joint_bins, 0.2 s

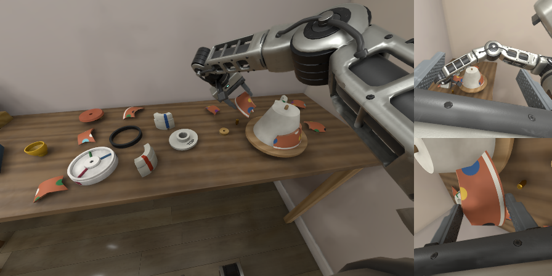R joints 106 6 -128 54 -94 97 -139, 593 -233 156, 10 -71 -70, 4 70 -71, 65. L joints 71 39 0 117 -65 78 -9, 320 134 518, 18 -98 -7, -96 -16 -23, 110. Torso joints 417. Base. Head -10 44. Camera 121 -14 434, 71 -13 -70, -17 -98 0

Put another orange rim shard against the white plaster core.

127 127 128 125 128 128 127 142 127 128 128 127 128 128 127 255 128 86 128 128 128 128
